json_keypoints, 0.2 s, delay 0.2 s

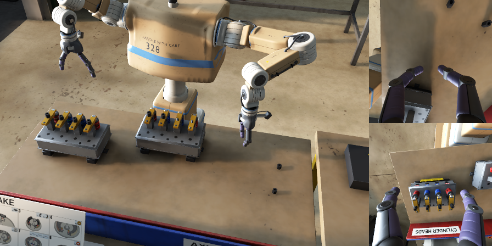R 324 -305 299, 0 0 -100, 0 100 0, 126, tips 0 -74 146, 0 74 147. L 300 405 125, 0 -1 -100, 90 44 -1, 30, tips 0 24 146, 0 -23 147. Base. Camera 1322 510 1142, -69 -24 -68, -34 94 1
{"right": {"points": [324.4, -304.9, 419.0, 324.2, -378.0, 299.0, 324.1, -231.9, 299.0], "thumb": [0.0, -74.4, 146.1], "index": [0.0, 73.7, 146.7]}, "left": {"points": [300.3, 406.8, 244.6, 322.7, 416.1, 124.5, 277.8, 394.2, 124.8], "thumb": [0.0, 23.8, 146.3], "index": [0.0, -22.8, 146.8]}, "base": [0.0, 0.0, 0.000]}

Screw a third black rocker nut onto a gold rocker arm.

{"right": {"points": [324.4, -304.4, 419.1, 324.2, -377.6, 299.2, 324.2, -231.5, 299.0], "index": [0.0, 73.6, 146.8]}, "left": {"points": [292.0, 499.4, 208.6, 310.5, 516.2, 88.6, 273.7, 482.2, 88.6], "thumb": [0.0, 23.9, 146.5], "index": [0.0, -22.9, 146.7]}, "base": [0.1, 0.2, 0.000]}
